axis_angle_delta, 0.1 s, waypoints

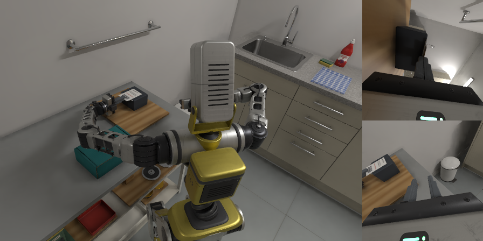R 493 -93 906, 87 7 -48, 6 -100 -2, 28. L 647 218 851, 52 -85 0, 0 0 100, 0. Base. Camera -526 372 1676, 71 -32 -63, -32 -94 13

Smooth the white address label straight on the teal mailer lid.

right position: -0.3 1.1 0.0; rotation: -0.24 0.36 0.90 0.8; gripper: 0.0
left position: -0.2 0.4 0.5; rotation: 1.00 0.00 0.06 0.1; gripper: 0.0
base: 0.0 0.0 0.0
